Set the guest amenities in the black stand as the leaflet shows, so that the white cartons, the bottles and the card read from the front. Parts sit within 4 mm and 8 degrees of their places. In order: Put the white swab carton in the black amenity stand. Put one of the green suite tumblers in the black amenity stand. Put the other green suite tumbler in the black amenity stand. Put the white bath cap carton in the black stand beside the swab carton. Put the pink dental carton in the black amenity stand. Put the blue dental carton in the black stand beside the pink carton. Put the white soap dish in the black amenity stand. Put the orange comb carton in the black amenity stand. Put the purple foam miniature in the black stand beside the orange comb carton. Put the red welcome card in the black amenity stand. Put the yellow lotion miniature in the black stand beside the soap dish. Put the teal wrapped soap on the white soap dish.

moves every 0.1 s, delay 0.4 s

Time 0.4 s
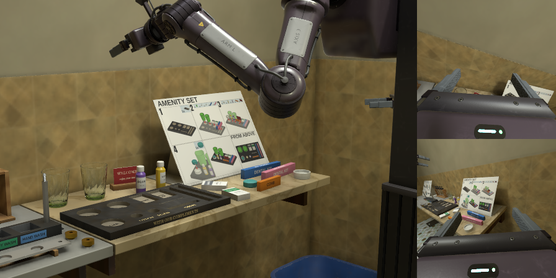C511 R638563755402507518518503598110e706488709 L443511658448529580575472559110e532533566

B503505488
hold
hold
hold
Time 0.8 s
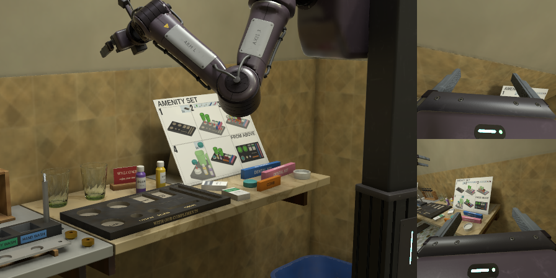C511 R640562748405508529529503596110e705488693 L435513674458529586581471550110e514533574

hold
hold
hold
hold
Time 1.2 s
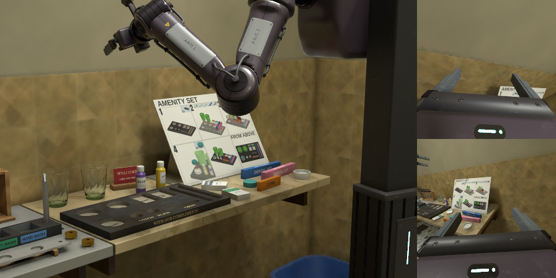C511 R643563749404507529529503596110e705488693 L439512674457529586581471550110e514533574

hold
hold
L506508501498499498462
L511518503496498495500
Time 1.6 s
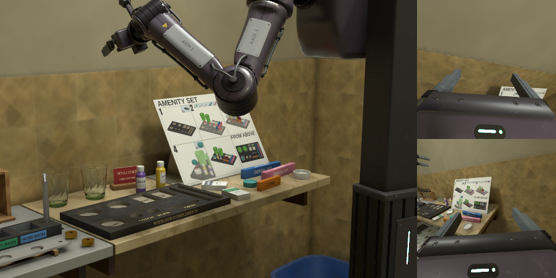C511 R642563748405507529529503596110e705488693 L437512674457529586581471550110e514533574

L517527505494497493500
L522535507492496491500
L527542508490494489500
L530546509489493489500e511505503
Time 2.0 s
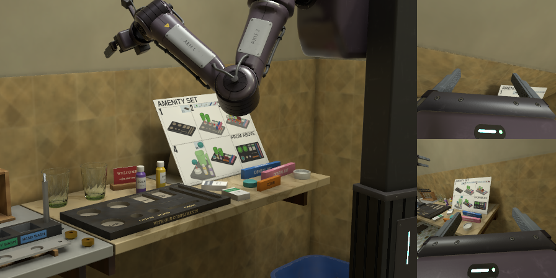C511 R642563748405507529529503596110e705488693 L440516675457533584580470552110e515534574

L532547509489493489500e511507505
L531547509489493489500e509506506
L531547509489492489500e509506508
L530546509489492490500e509506509
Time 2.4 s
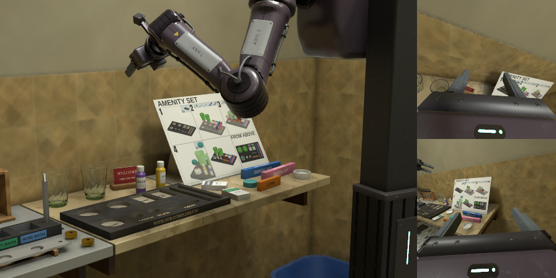C511 R642563748405507529529503596110e705488693 L451534679457551574570467563072e520535574

L531546509489491490500
L531546508489491490500
L531546508489491491500
L530547508489490492500
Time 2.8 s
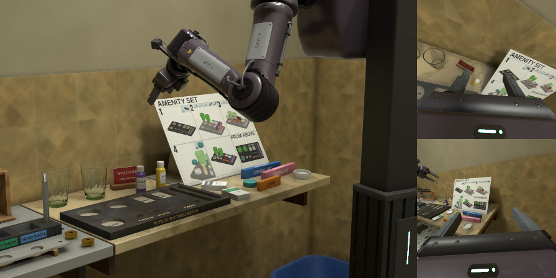C511 R642563748405507529529503596110e705488693 L467557684459571557554469578072e524538577

L531547507489490493500
L531546507489490493500
L531546507489490493500
L531545508489490494500
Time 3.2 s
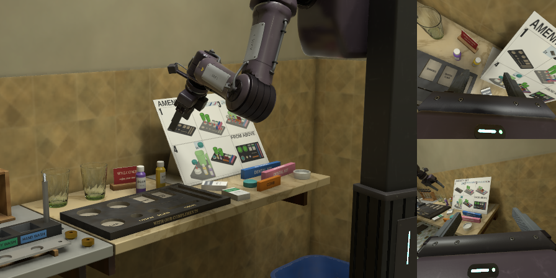C511 R642563748405507529529503596110e705488693 L480578689462585538538477590072e518538579

L529543508489490495500
L526540506490491496500
L520533504493493497500
L514525502496495497500
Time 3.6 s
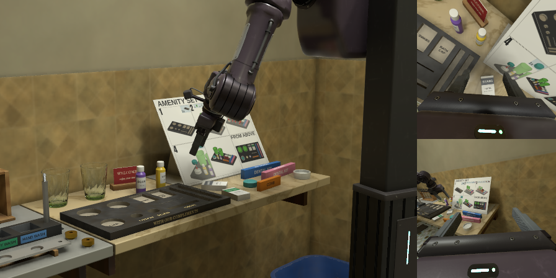C511 R642563749405507529529503596110e705488693 L493598692466593516521491597072e511539591

L507513500498498498500
L502504499
hold
hold
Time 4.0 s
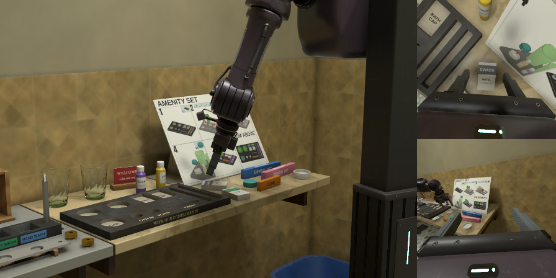C511 R642563749405507529529503596110e705488693 L501611695469595504511499599072e514542603

hold
hold
hold
L499499498
hold
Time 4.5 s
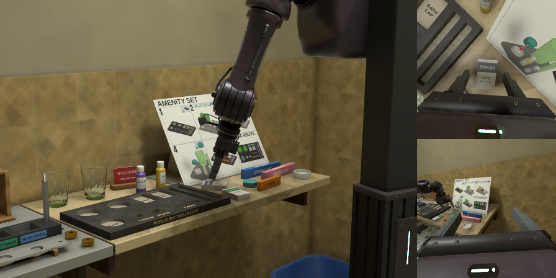C511 R642563748405507529529503596110e705488693 L501612695469595503511500599072e514543604

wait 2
L502505499500500500488
L503511499
L502514500
L500514499
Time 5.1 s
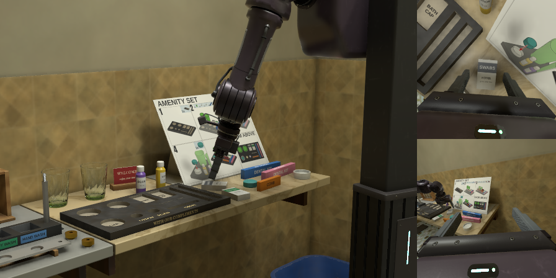C511 R642563748405507529529503596110e705488693 L501612694469595504511500599072e514543603

L500511499
L500508499
L500504499
hold
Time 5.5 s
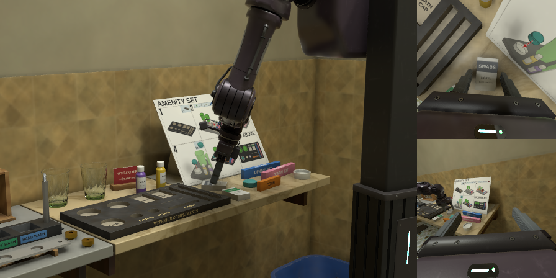C511 R642563749405507529529503596110e705488693 L502618694469595503511500599060e513543605

hold
L500499499500500500497
L500500499500500500496
hold
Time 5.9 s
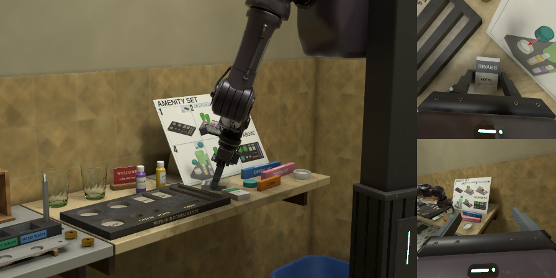C511 R642563748405507529529503596110e705488693 L502620695469595503511500599060e513543606

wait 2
L499499498500500500497
hold
L500499499500500500497
hold
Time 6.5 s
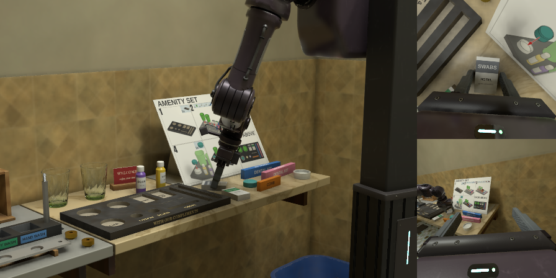C511 R642563748405507529529503596110e705488693 L502620695469595503511500599056e513543606

L500500499500500500497
hold
L499500499501500500497
hold
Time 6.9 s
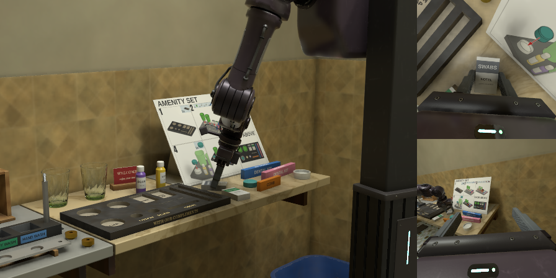C511 R642563748405507529529503596110e705488693 L502619695469595503511500599050e513543606

hold
hold
hold
L499493498
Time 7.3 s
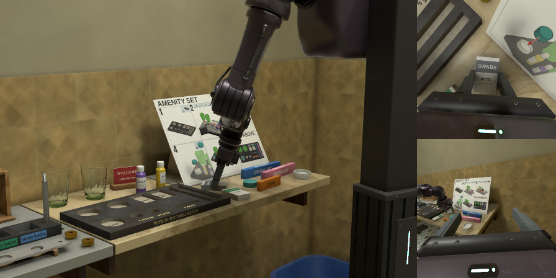C511 R642563748405507529529503596110e705488693 L502619695469595504511500599047e513543606

L497485496500501500500
L489479490500504500500
L481478482500507500500
L471482474500510500500
L464488468500513500500e507495465
L460493465500515500500e510495466
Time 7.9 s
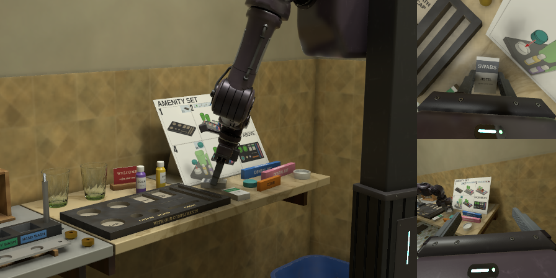C511 R642563749405507529529503596110e705488693 L501615694469595504513500599047e513542602

L460496464500515500500e510494471
L459497465500515500500e508493476
L459499465500515500500e503492480
L460501464500515500500e496491483
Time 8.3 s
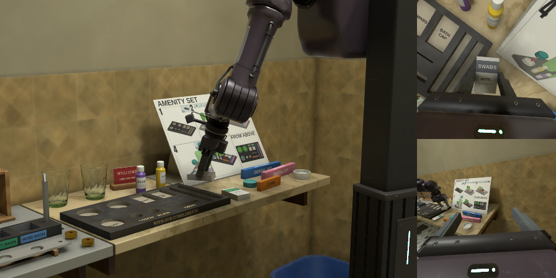C511 R642563748404507529529503596110e705488693 L488608682470595509530500596047e516540587

L461502465500514500500e490489484
L463503467500513500500e487488486
L468504471500512500500e486488489
L476507478500509500500
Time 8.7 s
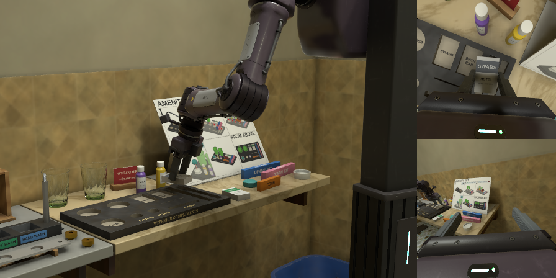C511 R642563748404507529529503596110e705488693 L468608665474595517554500584047e517536578

L484508486500505500500
L492505493500502500500
hold
hold
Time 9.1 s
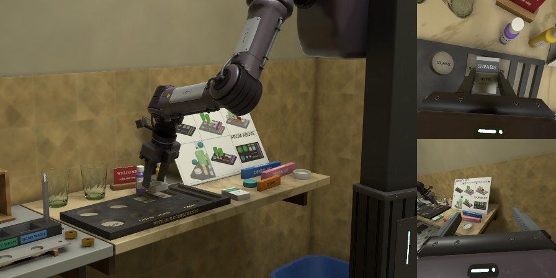C511 R642563748404507529529503596110e705488693 L455609654477595521567500574047e512531573

hold
hold
hold
L501501499
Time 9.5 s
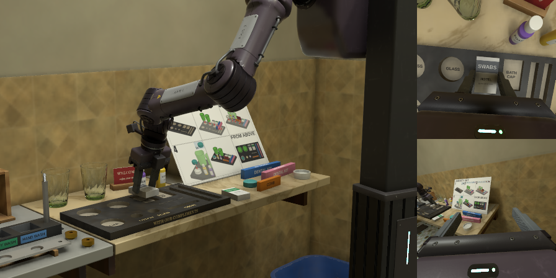C511 R642563748405507529529503596110e705488693 L452611651478595522569500572047e510531572

hold
L501500498500501500500
hold
hold
L499502500
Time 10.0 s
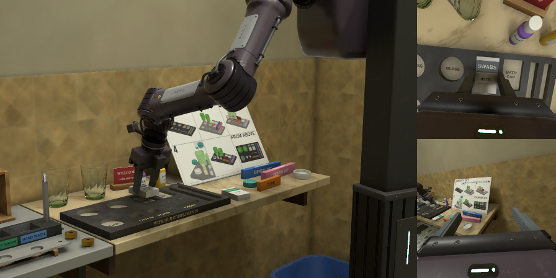C511 R642563748405507529529503596110e705488693 L453611651478595522569500572047e511531572

L499505500
L500506499
L500506499
L500506499
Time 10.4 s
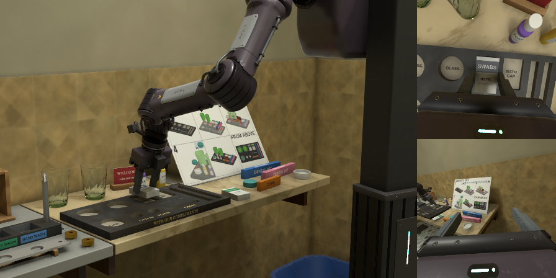C511 R642563748405507529529503596110e705488693 L453612651478595522570500572047e510530572

L500505499
L500504499
L500503499
hold
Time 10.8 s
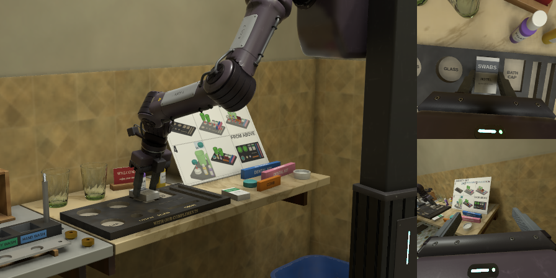C511 R642563748405507529529503596110e705488693 L452614651478595522570500572047e510531573

hold
hold
L500500499500500500515
hold
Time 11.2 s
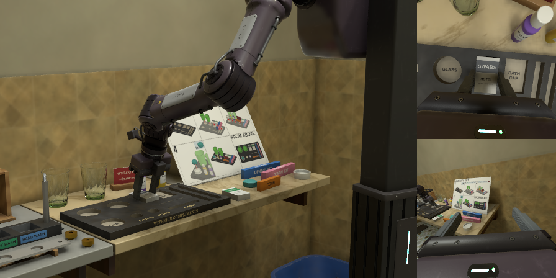C511 R642563748405507529529503596110e705488693 L452616651478595522570500572047e510531573

hold
hold
hold
hold
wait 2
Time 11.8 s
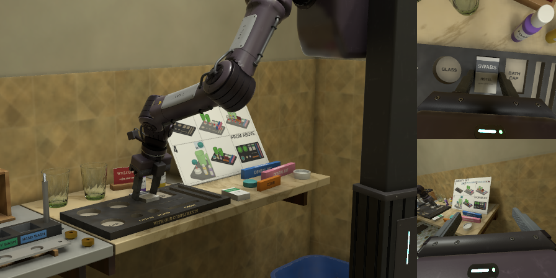C511 R642563748405507529529503596110e705488693 L452616651478595522570500572062e510531573

L500491499500500500540
L498481499e502500498
L492471499500498500500
L485466498500496500500
L471466498500493501500
L460470499500491500500e482501519
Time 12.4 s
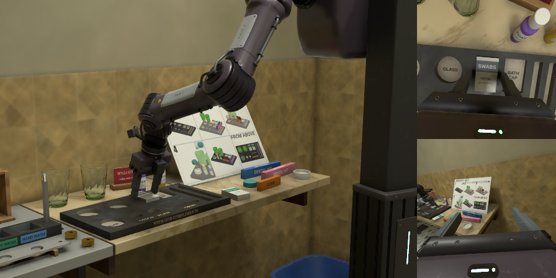C511 R642563748405507529529503596110e705488693 L452612651478595522570500572062e510531573

L453476498500489500500e478500524
L449481498500488501500e475497524
L448486498500488501500e474494524
L447488498501488501500e474491524
